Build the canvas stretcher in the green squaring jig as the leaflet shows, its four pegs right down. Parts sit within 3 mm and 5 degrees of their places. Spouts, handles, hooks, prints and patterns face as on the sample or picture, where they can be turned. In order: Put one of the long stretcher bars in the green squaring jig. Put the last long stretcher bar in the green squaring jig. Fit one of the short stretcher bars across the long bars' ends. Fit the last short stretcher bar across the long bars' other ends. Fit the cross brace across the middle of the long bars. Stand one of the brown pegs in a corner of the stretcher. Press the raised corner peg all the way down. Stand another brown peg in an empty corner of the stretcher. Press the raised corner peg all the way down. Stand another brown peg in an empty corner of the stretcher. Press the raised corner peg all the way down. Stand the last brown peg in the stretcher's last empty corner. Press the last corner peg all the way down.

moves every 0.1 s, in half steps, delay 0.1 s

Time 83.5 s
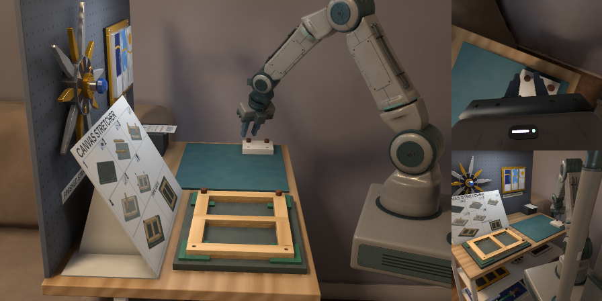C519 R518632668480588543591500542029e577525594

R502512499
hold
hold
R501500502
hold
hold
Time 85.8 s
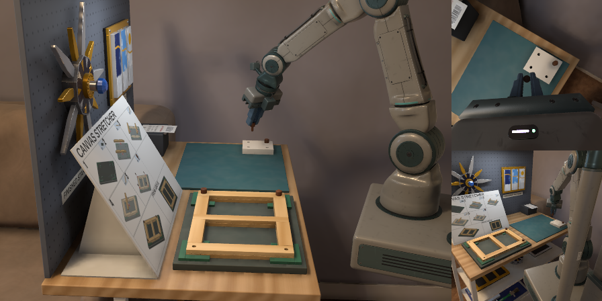C519 R520615644473590535582502557015e595514582

R507498386496482500500
R507500386496482500500
R507502386497480499500
R508502388498478501500
R508500388496478502500
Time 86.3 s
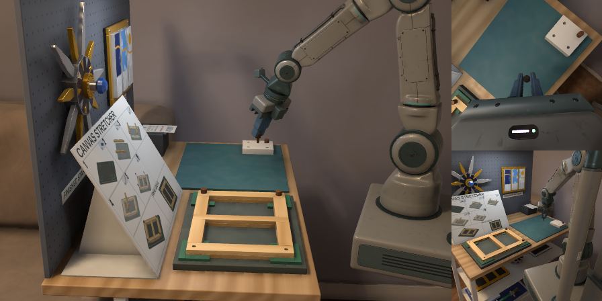C519 R523614614468590528571504570015e607510570

R508500388496478502500
R507500386498478501500
R507502386498478501500
R508500388498476501500
R508500388500476500500
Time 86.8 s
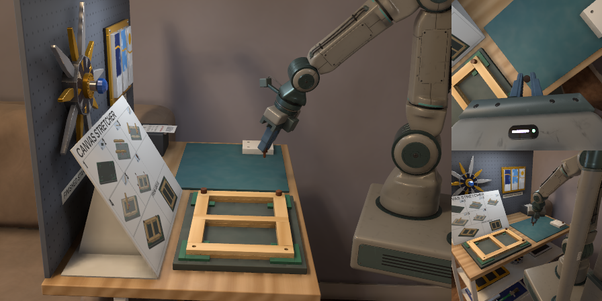C519 R526614583461590520555506583015e618509563

R507500386500478500500
R507502386500478500500
R508500388500478500500
R508500388501478502500
R508500388501480502500
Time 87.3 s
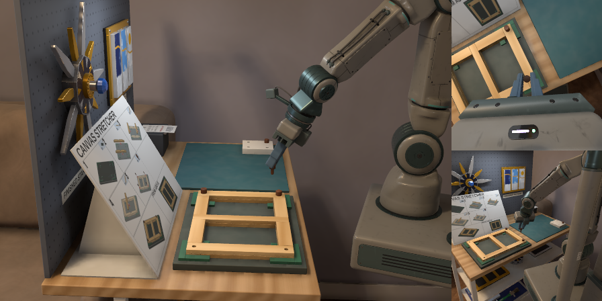C519 R529614553458590512537505593015e623509559

R508500388501480502500
R508500388501480502500
R508500388501482502500
R508502388501484502500
R508506388500484500500
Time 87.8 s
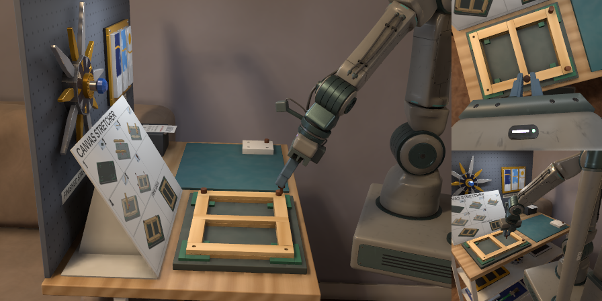C519 R532614523454589506520504598015e618509558

R508510388502484499500
R507518390503484501500
R506528399503484501500
R507538421501484502500
R505544446501486502500
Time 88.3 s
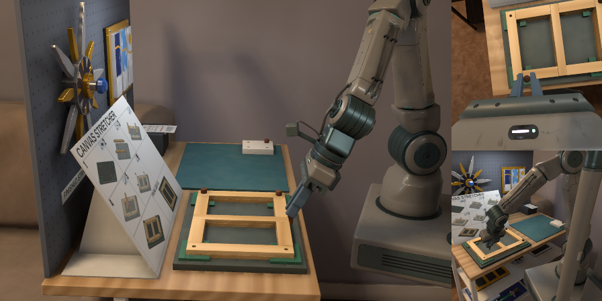C519 R535619494454589502506501600015e598512555

R502540471501490502500
R502532488500494500500
R502518499500496500500
R499508503
hold
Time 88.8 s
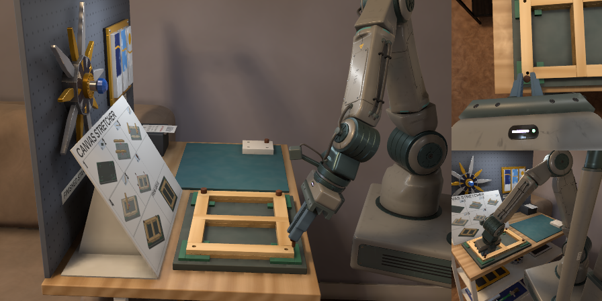C519 R535627489453588499499500600015e587516549

hold
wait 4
R494500501
R487500501500502500500
R484500503
R486502502
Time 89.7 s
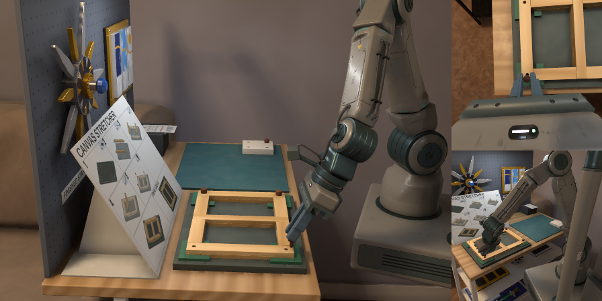C519 R534628489453588499499500600015e586516549

R492504501
R497506499
R500508500
R500510500
hold
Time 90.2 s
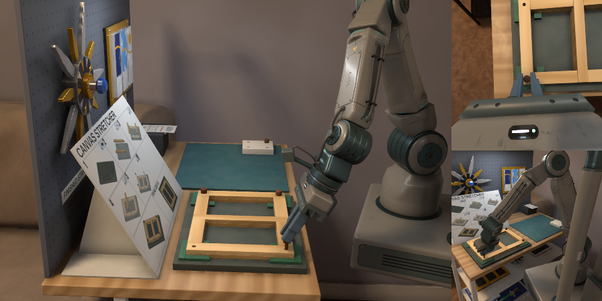C519 R532629489453588499500500600015e584517549

R500502500
hold
R501502502
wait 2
R500502500500500500514
hold
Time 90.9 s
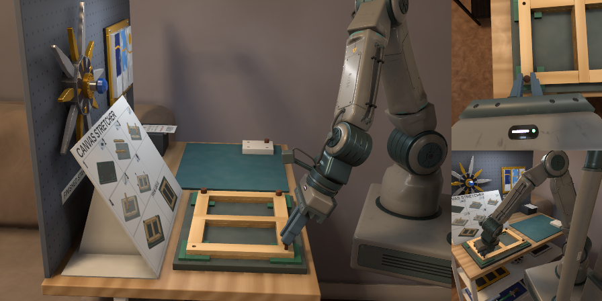C519 R532630489452588499500501600015e584517549

hold
hold
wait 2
R501488502
R501478502
R499480507
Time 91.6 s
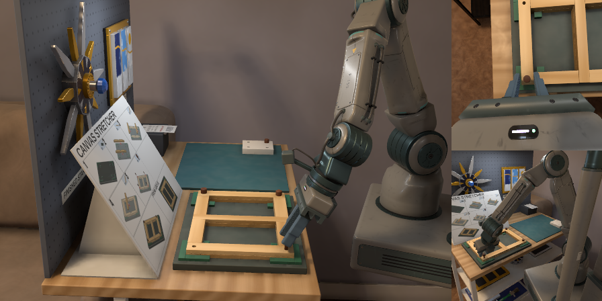C519 R532629489453588499500501600029e585517549

R497490514
R495498519
R496502521
R497510514
R499518507
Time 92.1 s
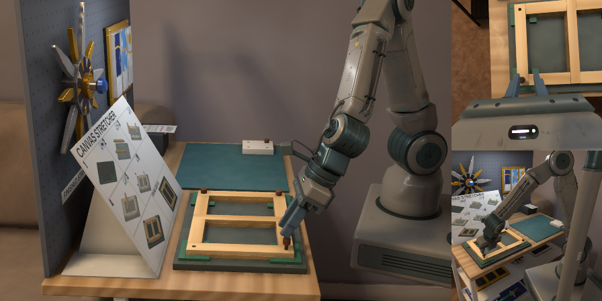C519 R531627493453588499499501600029e588515551

R501522502
R501524502
R500528500501500497500
R500528500
R500524500
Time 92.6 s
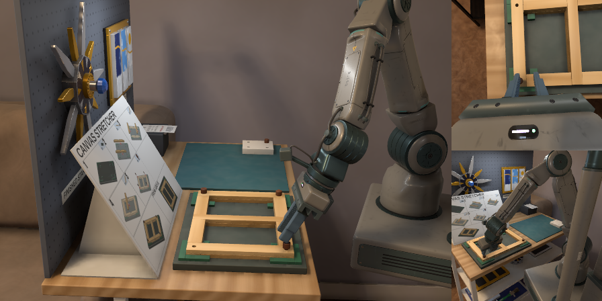C519 R531631493452588499499501600028e585517550

hold
hold
R498508501
R499494503503502497500
R500464515501508497500
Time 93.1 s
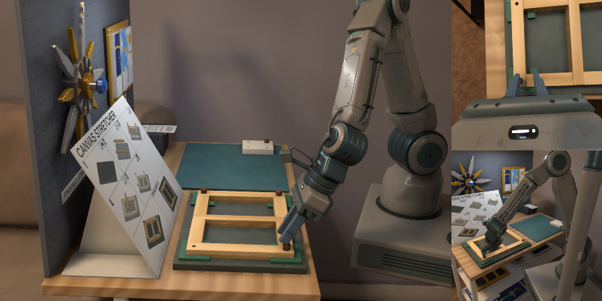C519 R531631493452588498500502600028e585517550

R501436532499514498500
R504436564497518499500
R502454591497520499500
R504472605497518499500
R503482608498516496500
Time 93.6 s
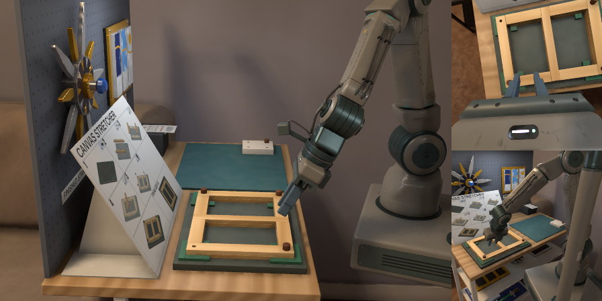C519 R531619506454589503512503599029e602511557

R504492609498516496500
R502496610499518498500
R504498609499518498500
R504500609499520498500
R502500610499522498500
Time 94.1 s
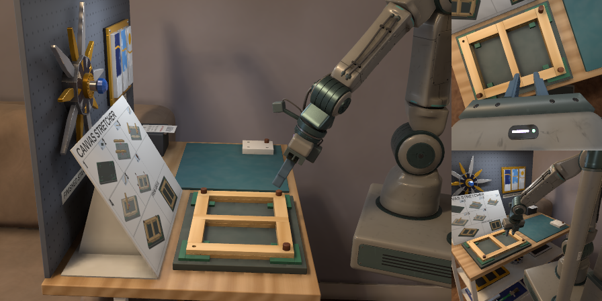C519 R531616535457590508528505596029e620509558

R503500612499522498500
R503500612500522500500
R505500611500524500500
R504500609501524497500
R505500611501524497500
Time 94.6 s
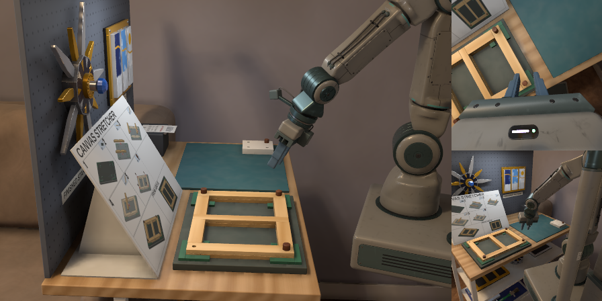C519 R531616565460590516547506588029e624509559

R505500611502524499500
R507500611503524501500
R507500611502524499500
R507500611502524499500
R505498611504524500500
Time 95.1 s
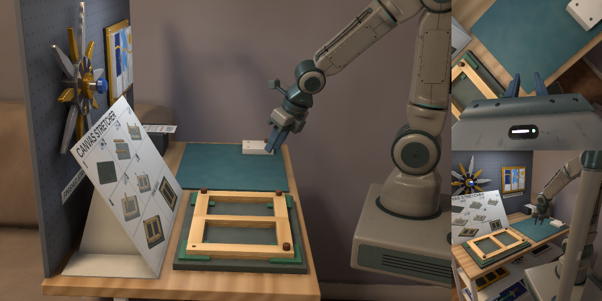C519 R532617595465591524565504576029e619509563

R507498611504524500500
R505498611504524500500
R505500611504524500500
R505500611504522500500
R504500609504518500500
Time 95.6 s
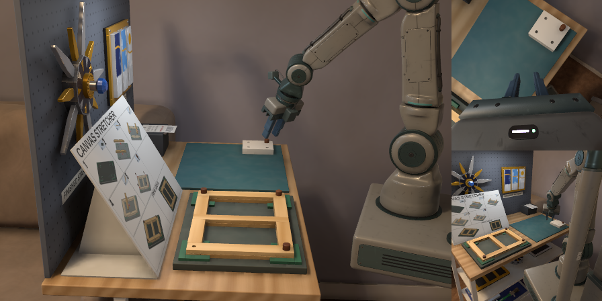C519 R532616625472590534580502560029e609510570

R504502609504516500500
R504506609504516500500
R505512607504518500500
R505518602505518502500
R504526583507518501500
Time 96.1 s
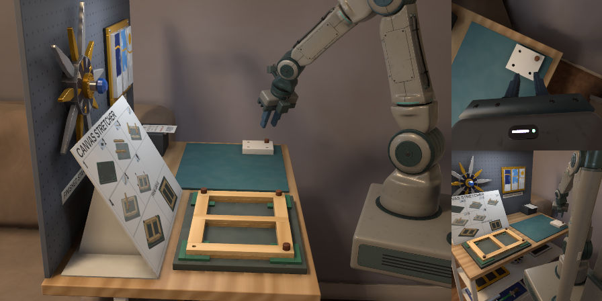C519 R533618654478589541589501546029e598513582

R502532560507518501500
R500530530504512500500
R500524511503506501500
R501514502
R500506500
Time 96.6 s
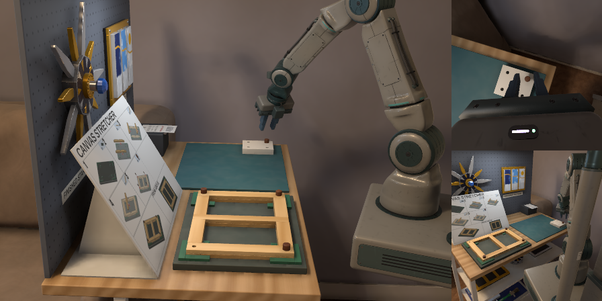C519 R533625668483587547594500535029e588518590

R502502499500502500500
hold
hold
hold
R500510500
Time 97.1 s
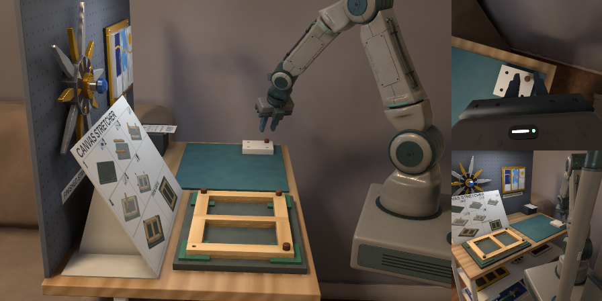C519 R533626668483586547594500533029e587519589

R499520498
R499528498
R500530500
R500526500
R499520498
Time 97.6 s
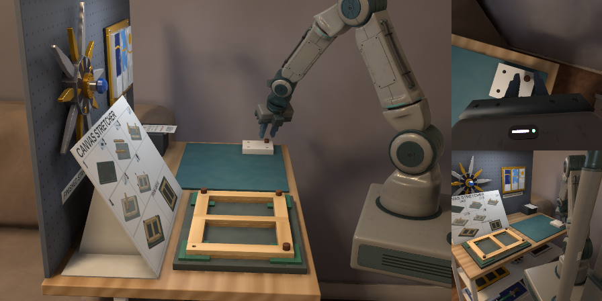C519 R533632668483587547594500533029e584520591

R500510500
R501504502
R500502500
hold
R500500500
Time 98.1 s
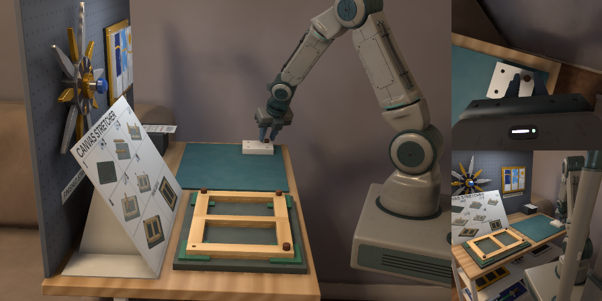C519 R533634668483586547594500533029e582521591

hold
R500500500500500500472
hold
hold
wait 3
R500488500
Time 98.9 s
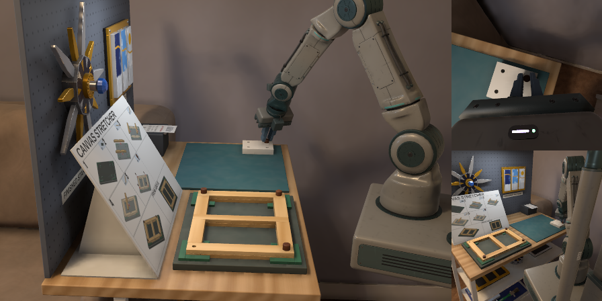C519 R533634668483586547594500533014e582521591

R500474500
R500456500
R499446498500498500500
R495440485498492501500
R489440465496488500500
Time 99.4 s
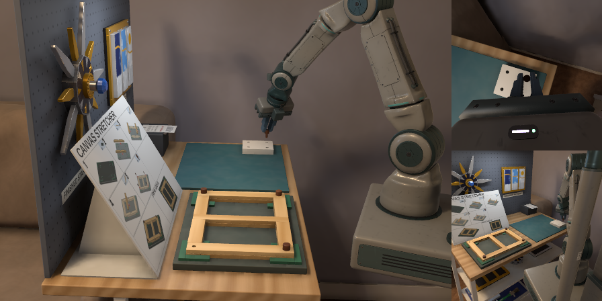C519 R533625667482587547594500535014e587518589

R481452436496484500500
R474466411494482501500
R470480397494484501500
R471488395496486500500
R470496395496486502500
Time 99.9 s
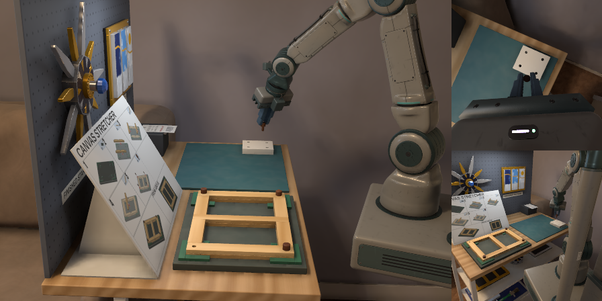C519 R528615646476588540588502548014e599513580

R470498395496486502500
R470500395496484502500
R469500394496482500500
R471500393496482502500
R469500394498482501500
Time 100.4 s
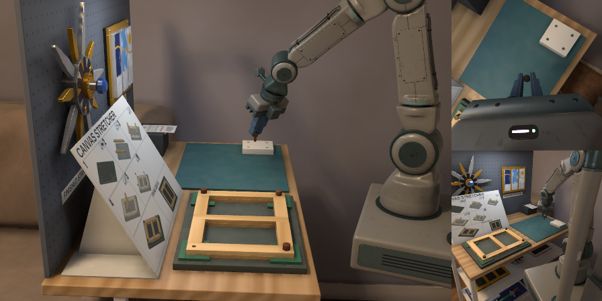C519 R520614618470589534580505560014e604511572

R469500394498480501500
R469502394496480502500
R471500395496480502500
R470500395498480501500
R470500395501480502500
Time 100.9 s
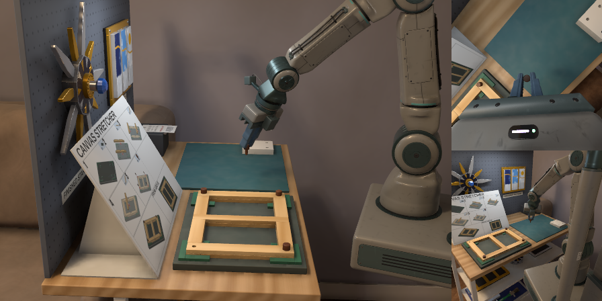C519 R513614589463589526568507573014e606510567

R469500394501482502500
R469500394499482503500
R470500395501482502500
R470500395501482502500
R471500395501482502500
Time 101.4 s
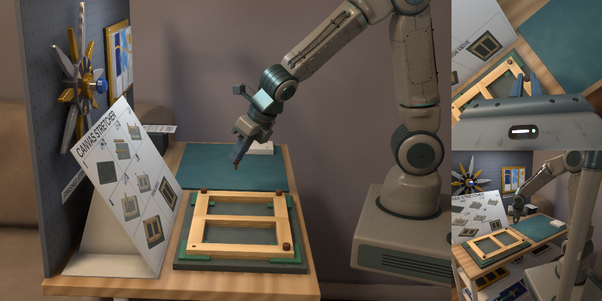C519 R506614560458588520554507584014e601511564

R470500395501482502500
R470500395503482501500
R470500395503482501500
R471500395503484501500
R471500395503486501500e454518465
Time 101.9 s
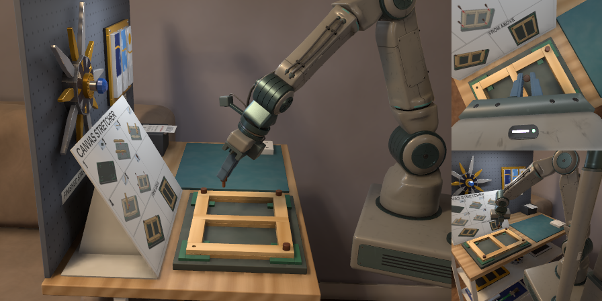C519 R498614532454588515540505591014e591514559

R470502395503488501500
R470506395503488501500
R470510397503488501500
R474518400503488501500
R475528408503486501500
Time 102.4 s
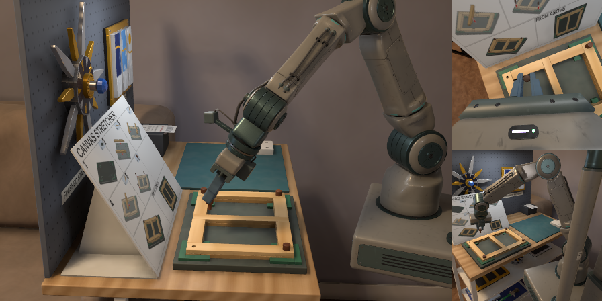C519 R491616503453587512530502596014e577520549

R480540430503488501500
R487544455503488501500
R495538478503492501500
R499528494
R500516500500498500500
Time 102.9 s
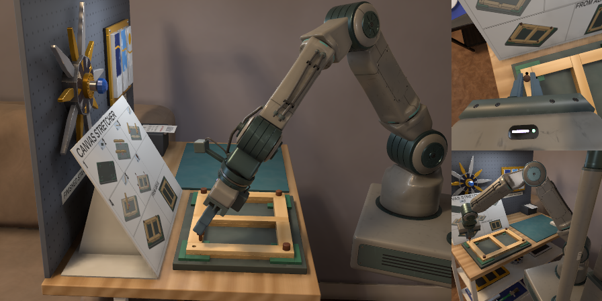C519 R488626490451587511521500598014e567529540

hold
hold
R500500500
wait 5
R495500502
R486502504
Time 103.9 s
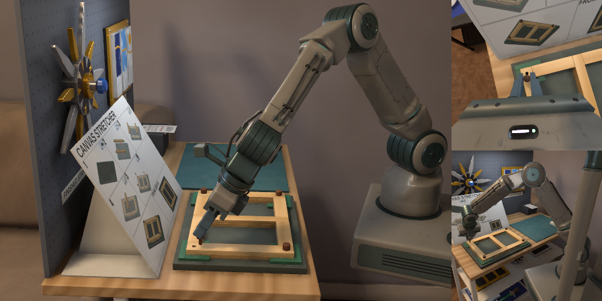C519 R488627490451587510520500598014e566529539

R483504505
R486504504
R492504501
R497506499
R500508500
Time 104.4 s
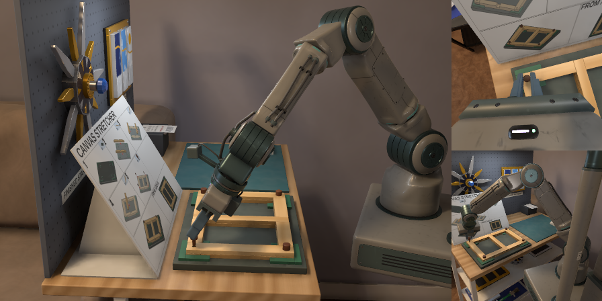C519 R485628490451587510520500598014e564531539

R500510500
R500508500
R500508500
hold
hold
R500500500500500500500
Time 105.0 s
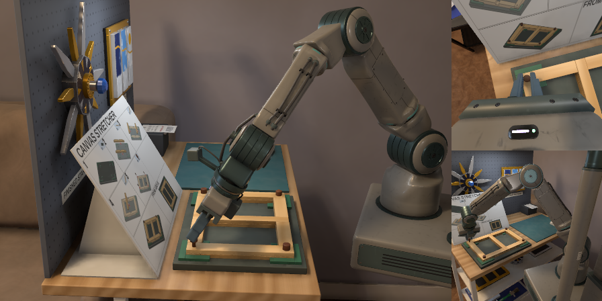C519 R485629490451586510520500598014e564531539

hold
hold
hold
R500500500500500500514
hold
hold
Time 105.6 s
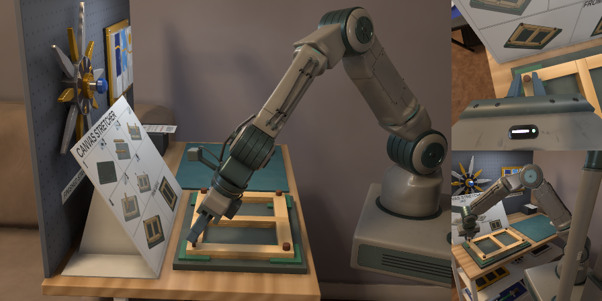C519 R485630490451586510520500598028e564531539

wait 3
R501490502
R502480504
R500480509
R499488513
R499498518
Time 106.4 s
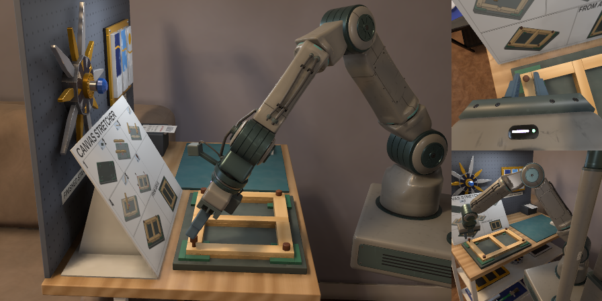C519 R485627491451586510520500598028e565530540

R501504522
R500512515
R501520506
R500526500
R501530502
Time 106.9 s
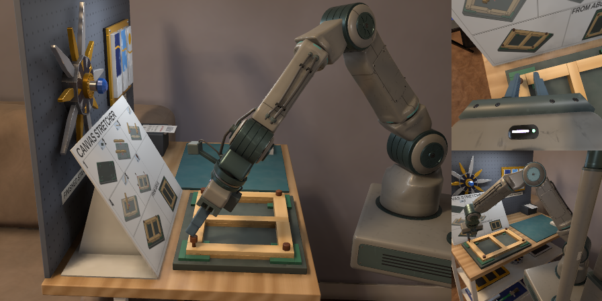C519 R484628495450586510520500598028e565529541

R501536502
R500536500
R500530500
R500532500
hold
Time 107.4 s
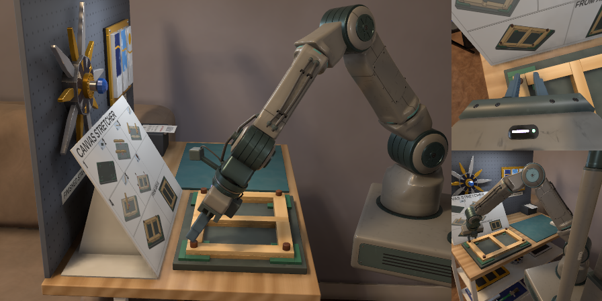C519 R484631495449585509520501598028e565530540

R500532500502500495500
hold
hold
hold
R500518500
R501502502
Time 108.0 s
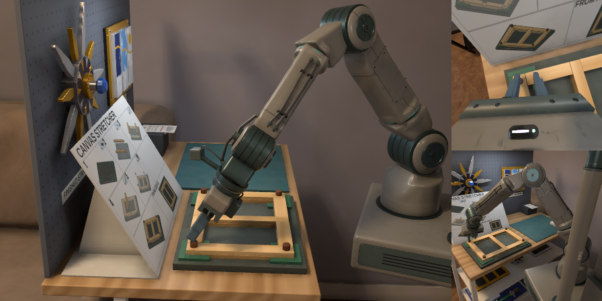C519 R484631495449585509520502598028e565530540

R503466503
R507426506
R516400513
R528398520
R544406531
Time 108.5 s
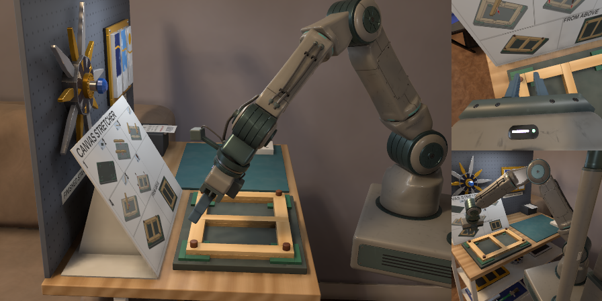C519 R486618496451586510520500598028e570525545

R556418539
R557438541
R550456535
R538474527
R525484517
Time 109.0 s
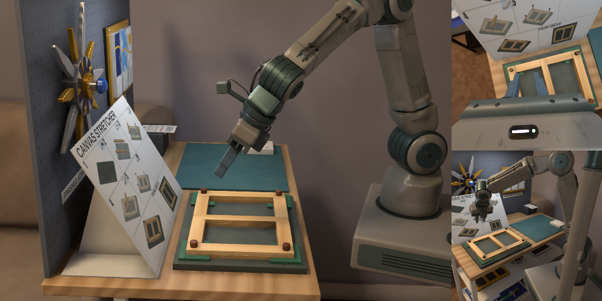C519 R499598506450586509519500598028e590514554

R513492510
hold
R501500502
hold
hold
R500500500500502500540
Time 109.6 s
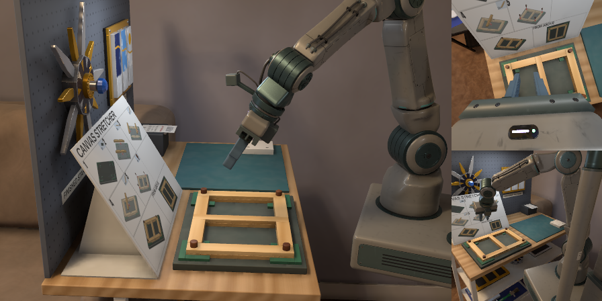C519 R503596508451587510520500598028e594513555

R500500500500502500540
R500500500500500500540
R500500500500500500511
hold
hold
